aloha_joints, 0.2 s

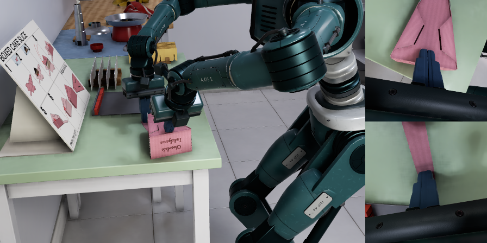R joints 84 19 -103 89 -96 75 -40, 457 -40 14, 1 0 -100, 93 37 1, 0. L joints 92 72 -114 127 90 -35 -21, 380 169 77, 23 -59 -78, -93 -36 0, 0. Torso joints 324. Base. Camera 321 1264 555, 2 -92 -39, -100 -1 -4
[1.606, 1.260, -1.991, 2.220, 1.571, -0.603, -0.361, 0.00, 1.458, 0.326, -1.794, 1.554, -1.680, 1.306, -0.692, 0.00, 0.324, 0.000, 0.000, 0.000]

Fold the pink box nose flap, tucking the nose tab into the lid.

[1.605, 1.256, -1.994, 2.218, 1.569, -0.609, -0.356, 0.04, 1.477, 0.334, -1.774, 1.566, -1.658, 1.335, -0.575, 0.03, 0.323, 0.000, 0.000, 0.000]
